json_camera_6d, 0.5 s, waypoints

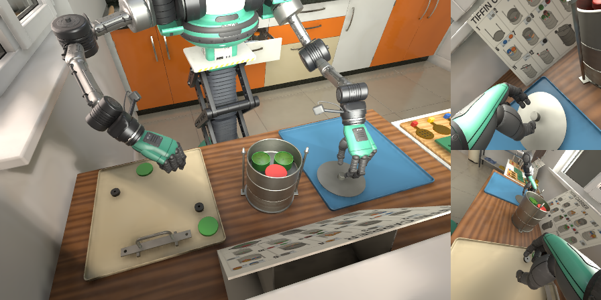R -149 43 669, 8 65 75, 98 7 -17, 19, tips 15 23 125, 15 71 126, 6 43 74, -10 40 66, -21 39 60. L 365 53 723, 5 72 70, -18 -68 71, 35, tips 15 -22 124, 23 -72 125, 7 -72 126, -10 -40 66, -21 -39 59. Base. Camera 624, -5 -71 -70
{"right": {"position": [-0.149, 0.043, 0.669], "rotation": [0.170, -0.753, 0.635, 0.982, 0.074, -0.174], "gripper": 0.019, "thumb": [0.015, 0.023, 0.125], "index": [0.015, 0.071, 0.126], "middle": [0.006, 0.043, 0.074], "ring": [-0.010, 0.040, 0.066], "little": [-0.021, 0.039, 0.060]}, "left": {"position": [0.365, 0.053, 0.723], "rotation": [-0.983, 0.156, -0.096, -0.177, -0.680, 0.711], "gripper": 0.035, "thumb": [0.015, -0.022, 0.124], "index": [0.023, -0.072, 0.125], "middle": [0.007, -0.072, 0.126], "ring": [-0.010, -0.040, 0.066], "little": [-0.021, -0.039, 0.059]}, "base": [0.000, 0.000, 0.000]}

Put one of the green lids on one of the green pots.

{"right": {"position": [-0.285, 0.031, 0.786], "rotation": [0.181, -0.824, 0.536, 0.977, 0.090, -0.192], "gripper": 0.019, "thumb": [0.015, 0.023, 0.125], "index": [0.015, 0.071, 0.125], "middle": [0.006, 0.043, 0.075], "ring": [-0.010, 0.041, 0.067], "little": [-0.021, 0.039, 0.060]}, "left": {"position": [0.365, 0.053, 0.723], "rotation": [-0.983, 0.156, -0.095, -0.177, -0.680, 0.711], "gripper": 0.035, "thumb": [0.015, -0.022, 0.124], "index": [0.023, -0.072, 0.125], "middle": [0.007, -0.072, 0.125], "ring": [-0.010, -0.040, 0.066], "little": [-0.021, -0.039, 0.059]}, "base": [0.000, 0.000, 0.000]}
